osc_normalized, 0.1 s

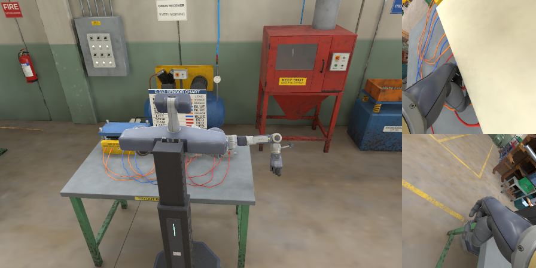R 285 -611 78, 1 -3 -100, -100 -3 -1, 9, tips 17 30 107, 18 64 108, 6 44 74, -10 40 66, -22 39 59. L 518 32 42, 4 -22 -97, 6 -97 22, 0, tips 17 -36 105, 18 -58 107, 6 -45 63, -10 -43 56, -22 -42 51. Base. Camera -1169 -307 1232, 85 12 -51, 12 -99 -3

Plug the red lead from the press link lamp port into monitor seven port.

[0.000, 0.000, 0.000, 0.000, 0.000, 0.000, 0.81, 0.000, 0.000, 0.000, 0.000, 0.000, 0.000, 0.000, 0.000, 0.000, 0.000, 0.000, 0.000, 0.000, 0.000, 0.000, 0.018, 0.001, 0.000, 0.000, 0.000, 0.000, 1.00, 0.000, 0.000, 0.000, 0.000, 0.000, 0.000, 0.000, 0.000, 0.000, 0.000, 0.000, 0.000, 0.000, 0.000, 0.000, 0.000, 0.000, 0.000]
